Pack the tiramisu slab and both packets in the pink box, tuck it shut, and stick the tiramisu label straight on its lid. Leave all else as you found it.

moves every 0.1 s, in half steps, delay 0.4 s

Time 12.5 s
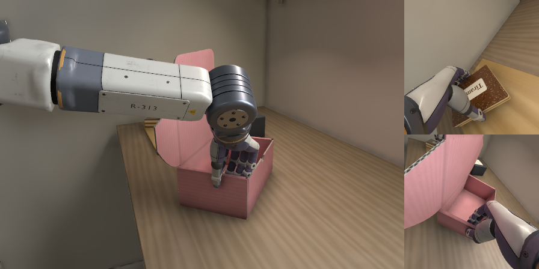C519 R506562384480597510543500590006t515535624i521555625m504556625r487555622l472555610e433498338 L464572535501600506488506401096t516511623i521398625m504400625r487400622l472406607e377530497

R457504519502542500500t500506499l500500499 L505440492
R461504521502542500500t500505499i500498499 L505444492t498467504
R461504521502540502500 L505446492
R460504525500540502500t500504499i500499500 L503450492
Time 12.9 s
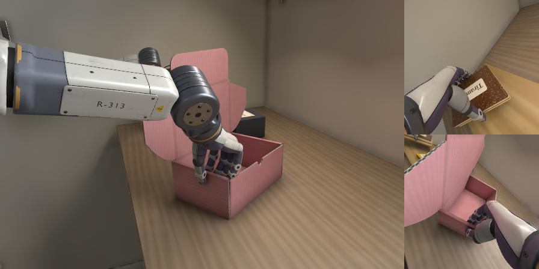C519 R499562387483597515565500576006t515534624i521556625m504556625r487555622l471554610e426495323 L464561533501600507488507401096t516511623i521398625m503400625r487400622l472406607e378528497

R462504526500540500500 L502462494
R466504530502540500500m500500499
R470504530502542500500t500503500l501500500e500508502
R472504530500542500500t500503499
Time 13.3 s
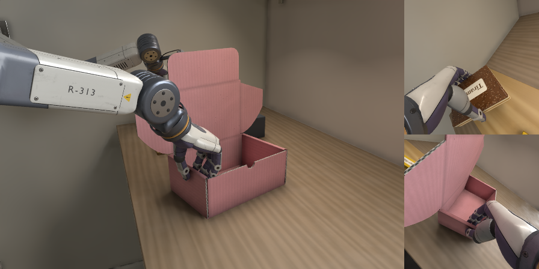C519 R492562392487597520584500555006t515534624i521556625m504556625r487555622l472555609e422490315 L465551532501600507488507401096t515511623i521398625m503400625r487400622l472406607e380526498

R474504532500542500500t500504499
R478504533500542500500t500503499
R480504533500542500500t500504499l500501500
R482504533500542500500t500505498i500498499
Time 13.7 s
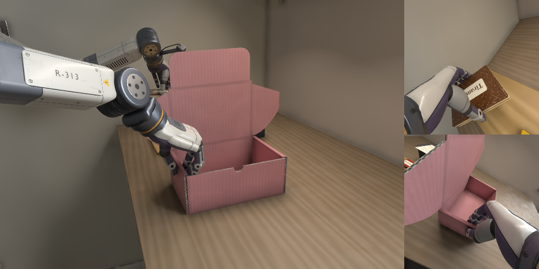C519 R486562397493597523595500530007t515534624i521556625m504557624r487555622l473555609e421490313 L465548531501600507488507401096t515511623i521398625m503400625r487400622l472406607e381524498

R486504535500542500500
R488502535502542500500t500506498m500499500e525522550
R490502535500542500500t500509498i500496499r501497499
R492502534500540500500t501511497i499495498m500498499
